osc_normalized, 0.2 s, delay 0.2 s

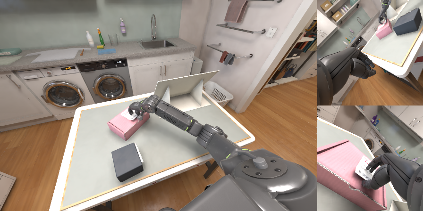R 618 -133 894, 22 11 -97, 86 45 24, 31, tips 13 15 104, 20 58 106, 6 58 106, -8 34 54, -18 33 48. L 351 353 951, 21 -15 -97, -79 55 -26, 5, tips 12 -31 104, 18 -48 105, 3 -48 105, -10 -48 102, -23 -50 91. Base. Head -28 42. Camera 126 -38 1402, 65 -35 -67, -47 -88 0

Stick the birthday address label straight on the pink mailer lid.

[0.008, 0.002, -0.018, -0.075, 0.136, 0.000, 0.26, -0.002, 0.014, 0.006, 0.000, 0.000, 0.000, 0.000, 0.000, 0.000, 0.000, 0.000, 0.000, 0.000, 0.000, 0.000, 0.000, 0.000, 0.000, 0.000, 0.000, 0.000, 0.89, 0.000, 0.000, 0.000, 0.000, 0.000, 0.000, 0.000, 0.000, 0.000, 0.000, 0.000, 0.000, 0.000, 0.000, 0.000, 0.000, 0.000, 0.000, 0.000, 0.000]
